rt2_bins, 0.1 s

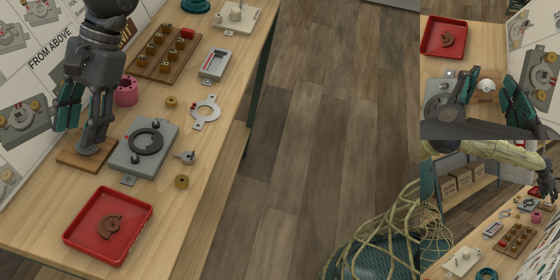R 909 -217 69, 33 32 -89, 69 -72 0, 50. Camera 851 293 567, -22 -65 -73, -97 24 8

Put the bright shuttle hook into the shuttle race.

0 128 128 127 128 128 128 141
